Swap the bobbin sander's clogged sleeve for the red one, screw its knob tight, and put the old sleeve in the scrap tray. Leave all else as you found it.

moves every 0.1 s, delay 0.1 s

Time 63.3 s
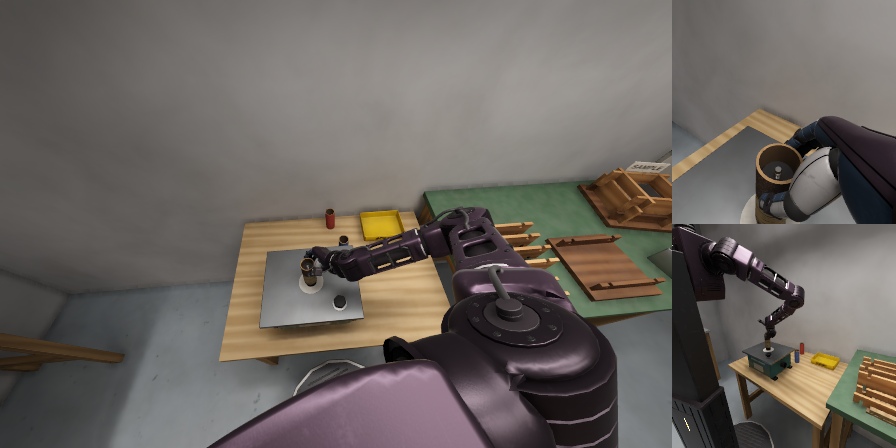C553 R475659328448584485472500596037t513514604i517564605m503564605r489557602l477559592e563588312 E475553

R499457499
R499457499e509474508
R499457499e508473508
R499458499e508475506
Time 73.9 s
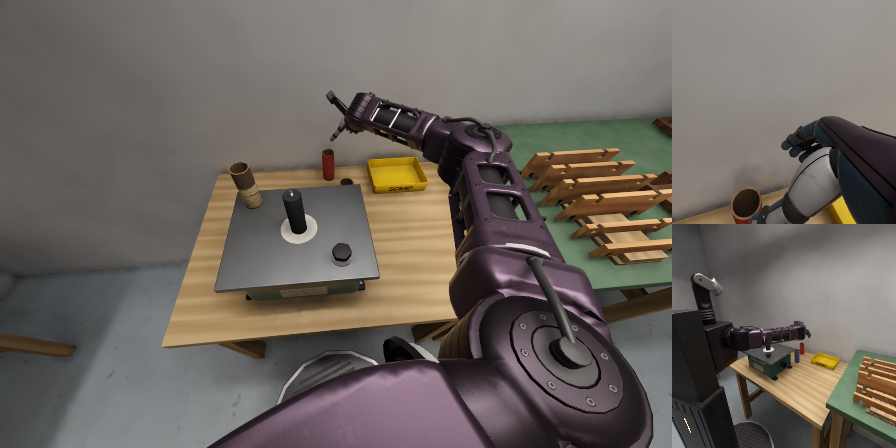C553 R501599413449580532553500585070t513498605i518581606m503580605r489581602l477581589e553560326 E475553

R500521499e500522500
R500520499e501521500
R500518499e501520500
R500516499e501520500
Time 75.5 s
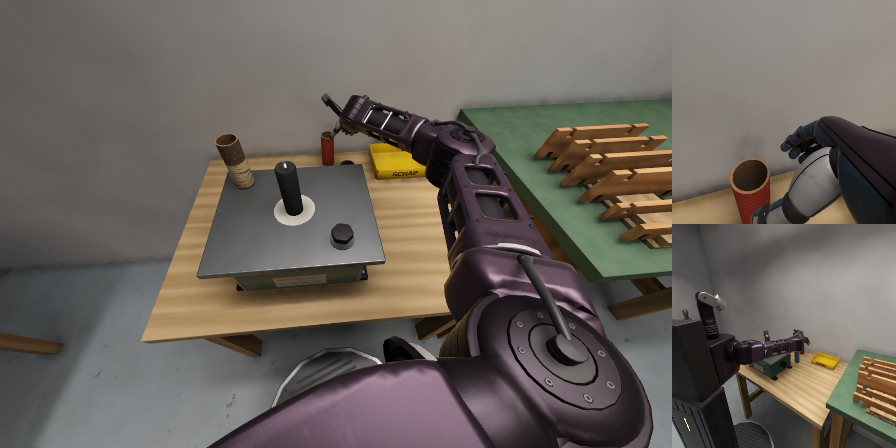C553 R496604416449580531553501585063t513502605i518578606m504577605r489578602l477578590e545562327 E475553

R485522507t500507500i500498500m500498500
R489517505t500502500i500501500m500499500
R493509503t500509500i500496500m500497500
Rt500496500i500499500m500501500l501498501
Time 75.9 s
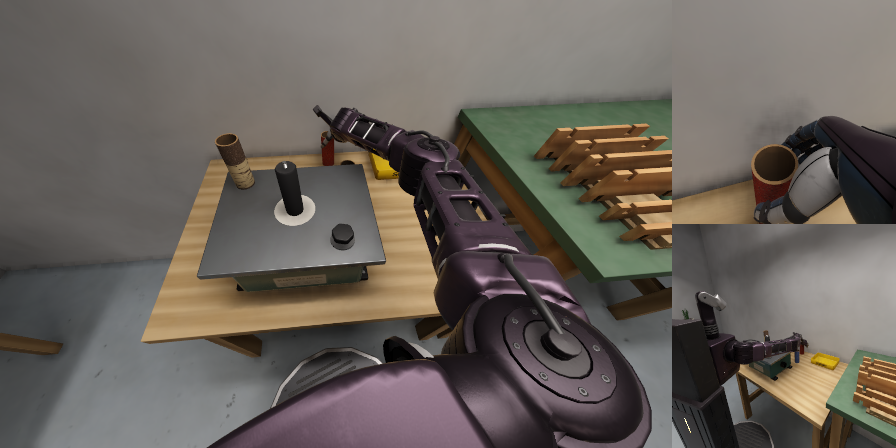C553 R491611419449580531553500585058t513507605i518578606m504575605r489577602l477578590e536566328 E475553

hold
Rl501500500
Rl500501500
Rt500510500i500491500m500488500r500488500l499489501
hold
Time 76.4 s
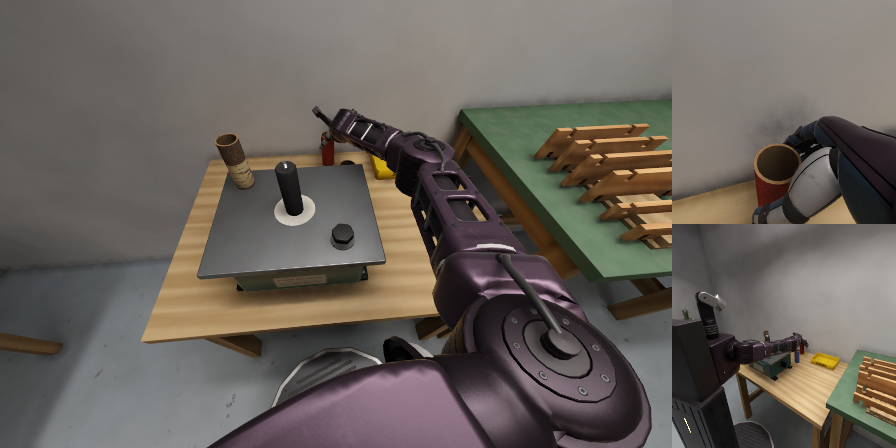C553 R491611419449580532553500585061t513503605i517576606m504576605r489577602l477577591e536566328 E475553

Rt500510500i500492500m500488500r500489500l500489500
Rt500508499i500491499r500495500l500497499
Rt500498500i500495500m500499500r500496500l500498500
Rt500499499i500498499m500498499r500494500l500496500
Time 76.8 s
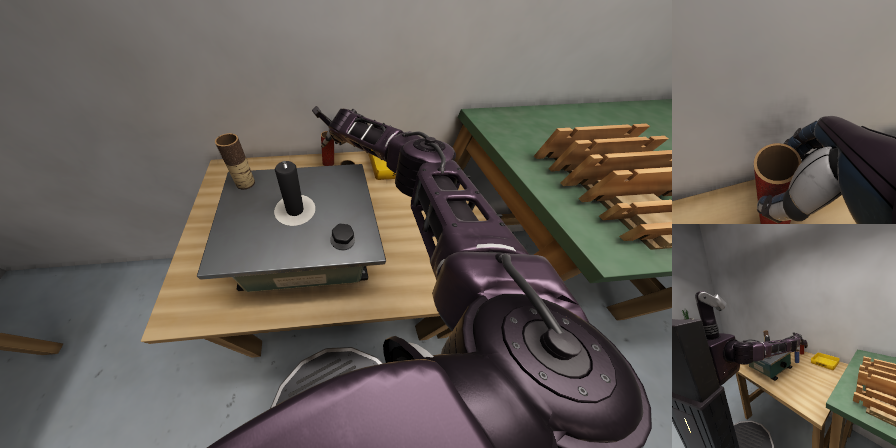C553 R491611419449580532553500585040t513512605i517565606m503565606r489564602l477564592e536566328 E475553

Rt500505499i500498499m500497499
Rt501512499i500497499m500497499
Rt501513499i500495500
Rm500496500
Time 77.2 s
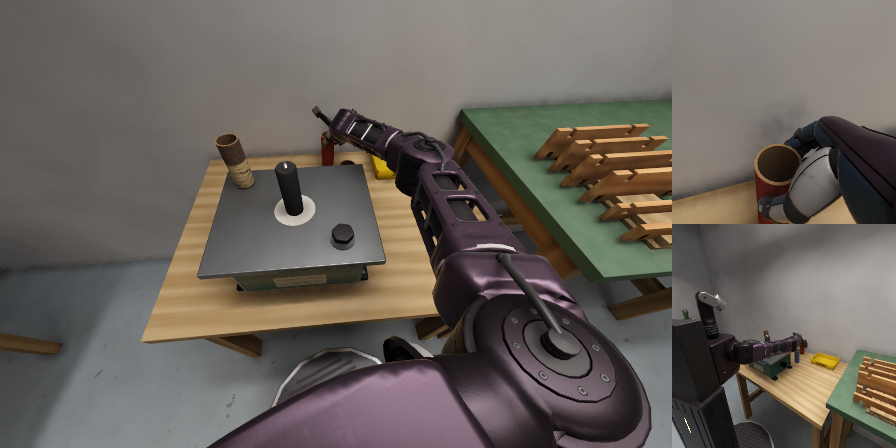C553 R491611419449580532553500585039t513513604i518564605m503564605r489558602l477560592e536566328 E475553

Rt500512498i500492499m500494499r500498500l500498500
Ri500491499m500493499
Rl500498500
hold
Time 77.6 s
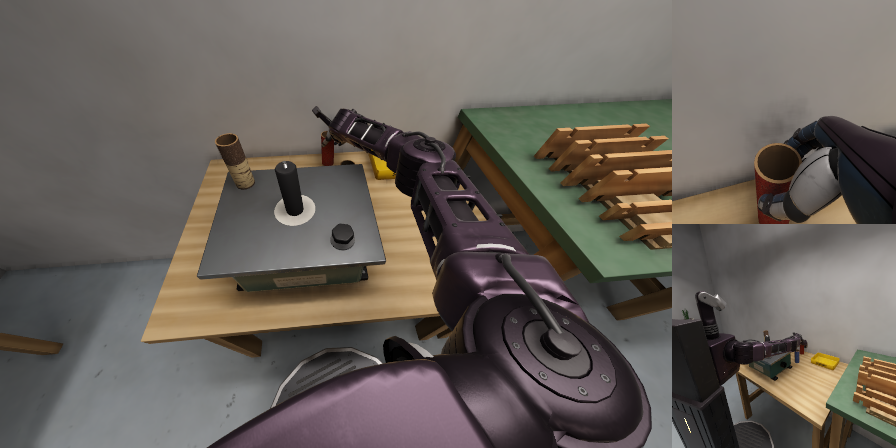C553 R491611419449580532553500585038t513513604i518563606m503563606r489557602l477559592e536566328 E475553

hold
hold
R499497499e499494501
R499493499e500491501
R500488499e501489500
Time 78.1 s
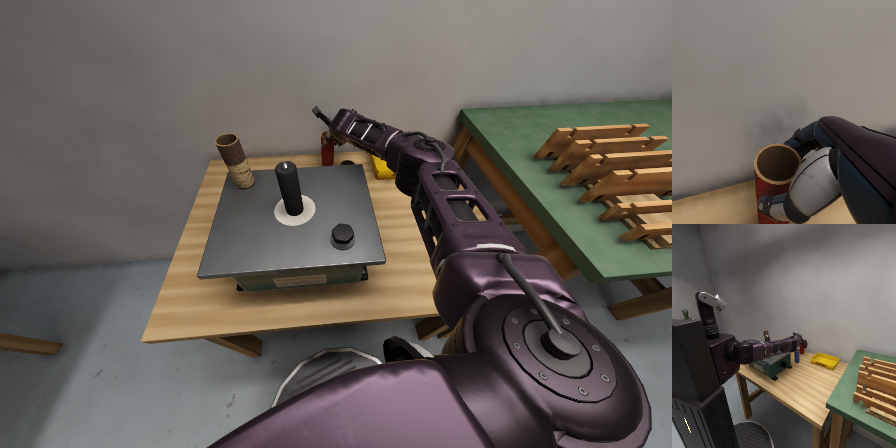C553 R491611419449580532553500585038t513513604i518563606m503563606r489557602l477558592e535564328 E475553

R500485498e501487500
R500481498e500483500
R500479498e500480500
R500475499e500477500
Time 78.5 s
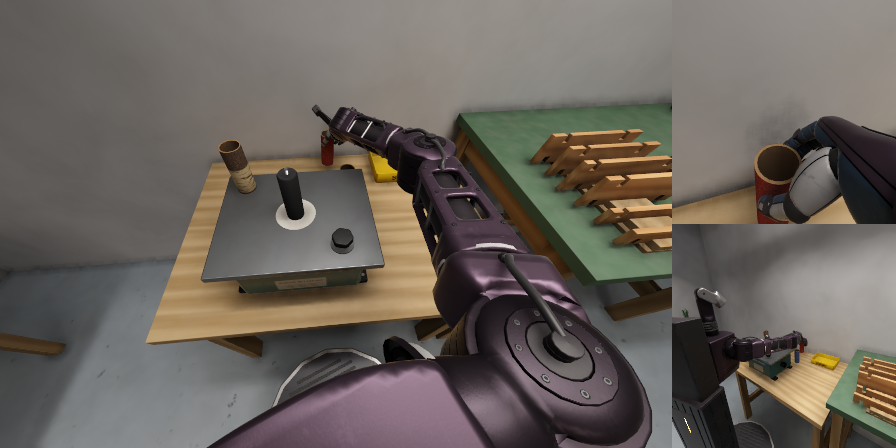C553 R491610419449580532553500585038t513513604i518563606m503563606r489557602l477558592e536563328 E475553

R500473499e501476500
R500472499e501476500
R500474498e501476500
R500474499e500476500
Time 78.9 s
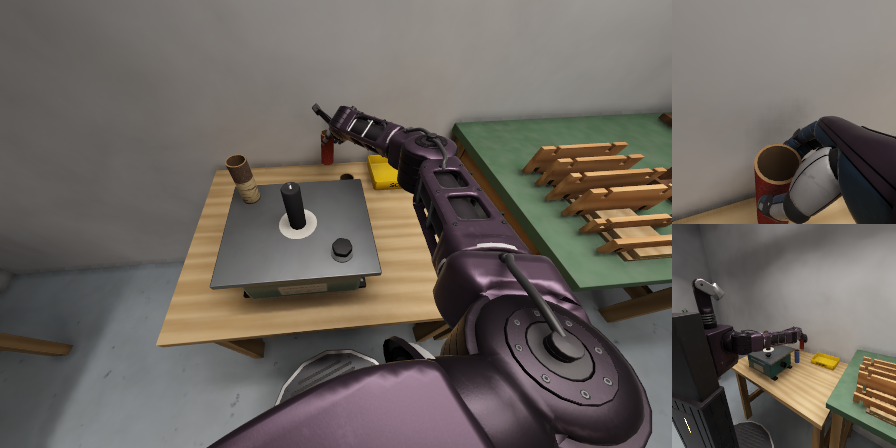C553 R491609419449580532553500585038t513513604i518563606m503563606r489557602l477558592e536563328 E475553

R499476499e499477500
R499477499e499478500
R499477498e500479500
R500475498e501477500
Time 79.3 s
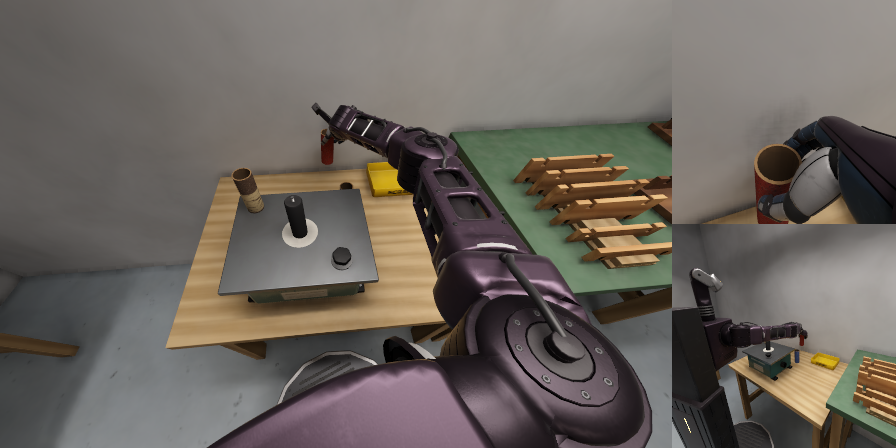C553 R491609419449580532553500585038t513513604i518563606m503563606r489557602l477558592e536563328 E475553

R500475498e501477500
R500477499e500478500
R499479499t501513498e499480500
R499479499e499480500
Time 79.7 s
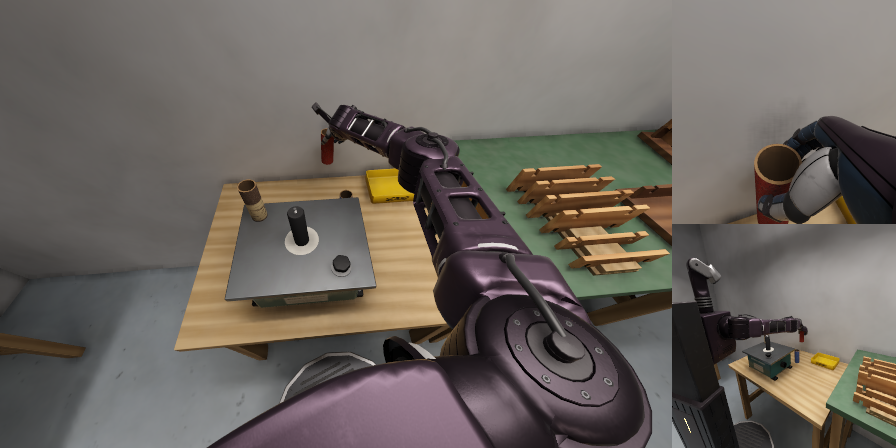C553 R491608419449580532553500585038t513513604i518563606m503563606r489557602l477558592e536563328 E475553

R500479498e500480500
R500476498e501477500
R500478498e500478500
R499476499e499478500
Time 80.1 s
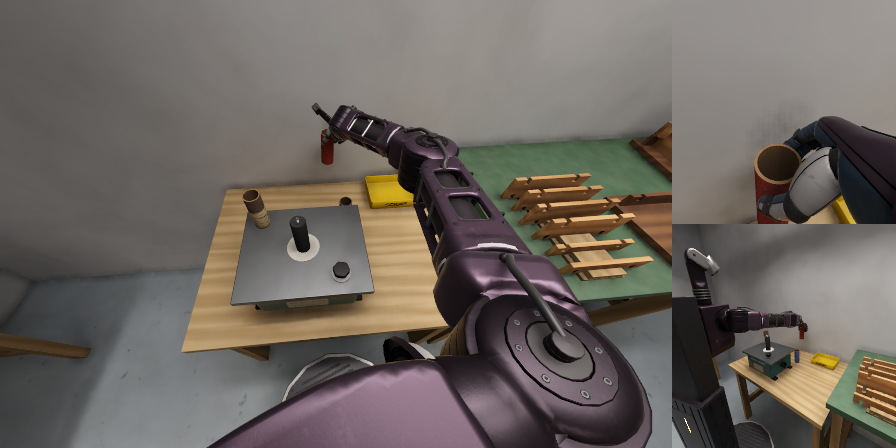C553 R491609419449580532553500585038t513513604i518563606m503563606r489557602l477558592e536564328 E475553

R499478499e499480500
R500477499e500480500
R500478498e500479500
R500476498e500477500
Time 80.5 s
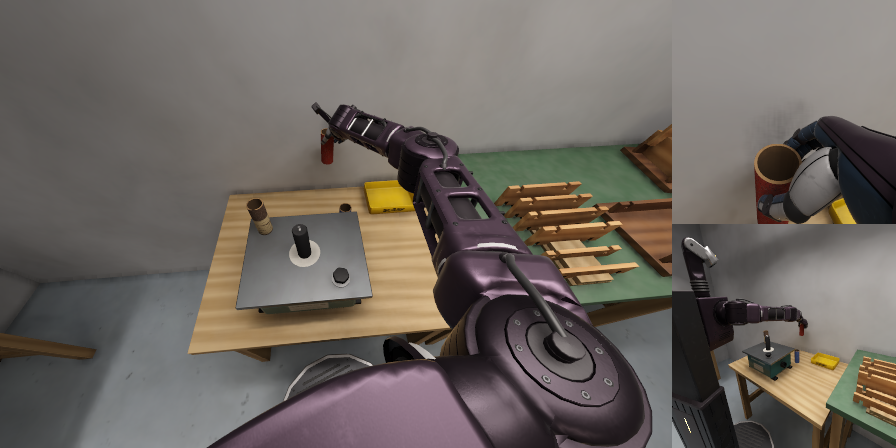C553 R491608419449580531553500585038t513513604i518563606m503563606r489557602l477558592e536563328 E475553

R499476498e500476500
R499477498e500478500
R500478499e500479500
R500479499e500481500
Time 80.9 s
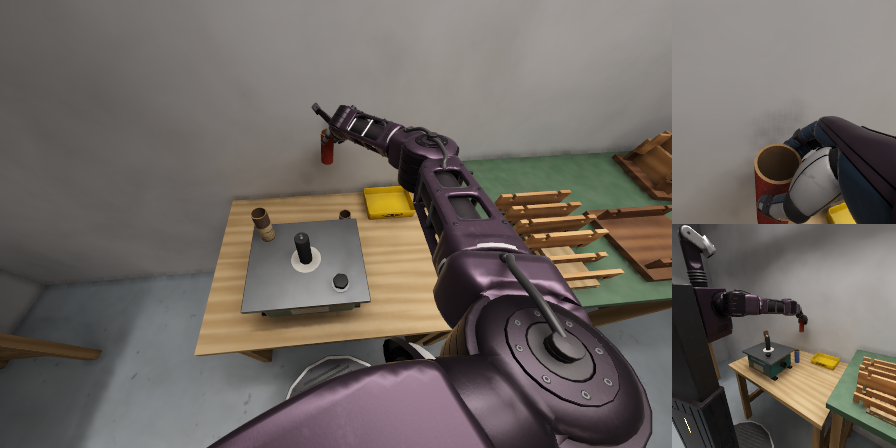C553 R491609419449580532553500585038t513513604i518563606m503563606r489557602l477558592e536563328 E475553

R500481499e499482500
R499479498e500481500
R499479498e500480500
R499479498e500481500
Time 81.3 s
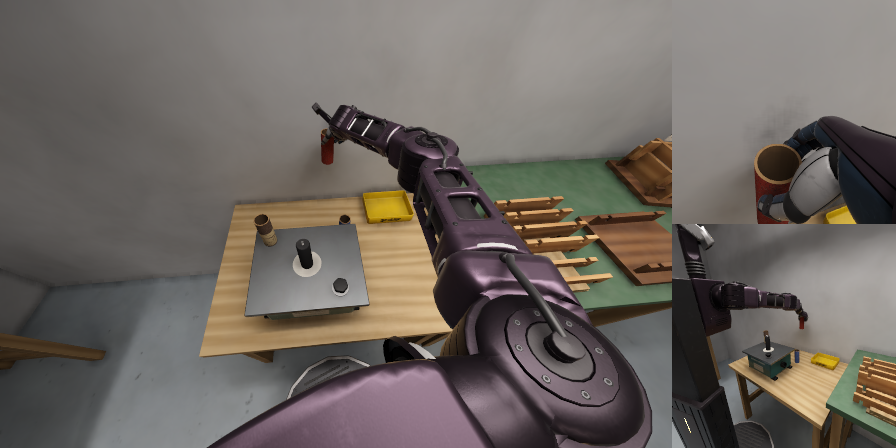C553 R491608419449580531553500585038t513513604i518563606m503563606r489557602l477558592e536562328 E475553

R500481498e500482500
R500479498e500480500
R500477498e500478500
R499476498e499477500
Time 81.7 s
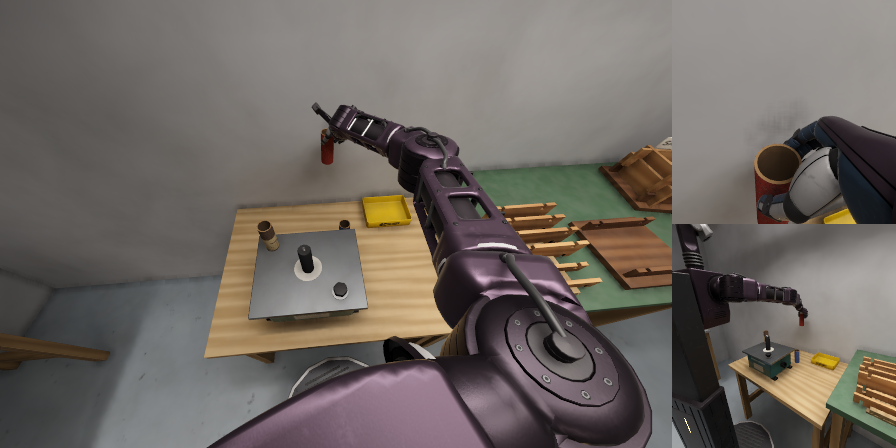C553 R491609419449580532553500585038t513513604i518563606m503563606r489557602l477558592e536563328 E475553

R499475498e500476500
R499477499e499478500
R500479499e500480500
R500480498e500482500
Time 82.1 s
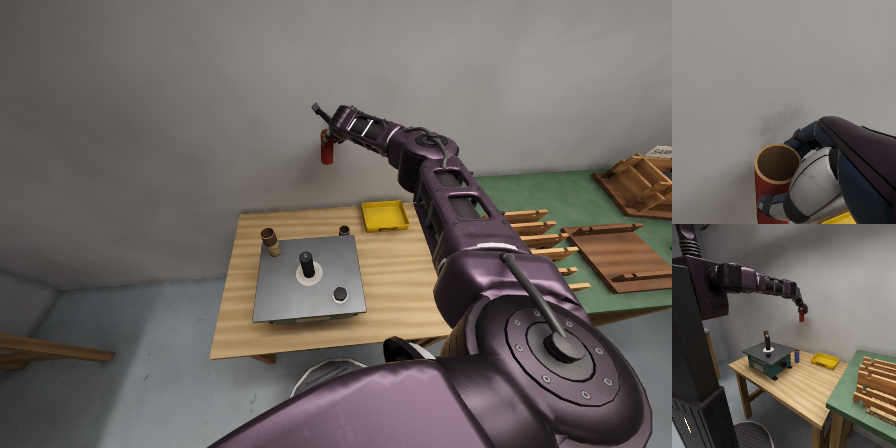C553 R491609419449580532553500585038t513513604i518563606m503563606r489557602l477558592e536563328 E475553

R500477498e501479500
R500477498e500479500
R499478498e499479500
R499482498e498480500
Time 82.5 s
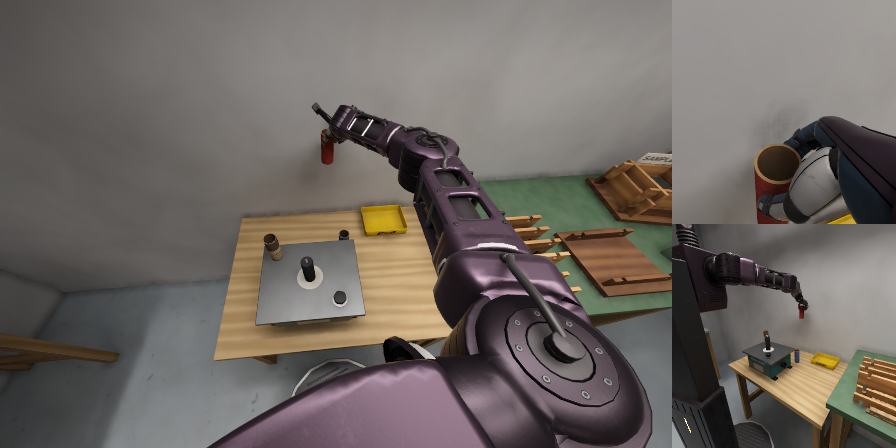C553 R491609419449580532553500585038t513513604i518563606m503563606r489557602l477558592e536563328 E475553

R499485498e498483500
R500488498e499488500
R500492498e500493500
hold
